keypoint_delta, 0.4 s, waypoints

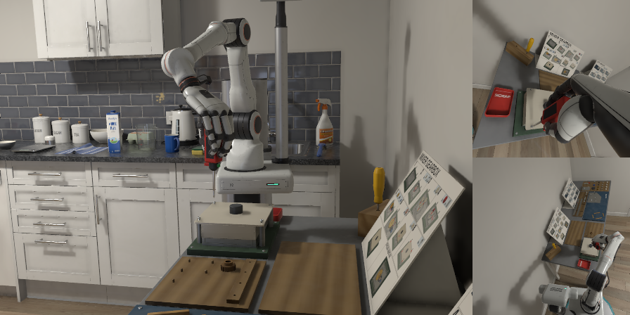R -67 222 1429, -1 100 1, 74 1 -67, 36, tips 12 39 175, 30 93 178, 7 100 179, -18 89 173, -38 122 156. Base. Camera 471, 0 17 99, 100 2 0

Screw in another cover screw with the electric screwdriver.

R500516500511500490488500510t504536488i499477492m500486495r500500500l500504499 B500500500
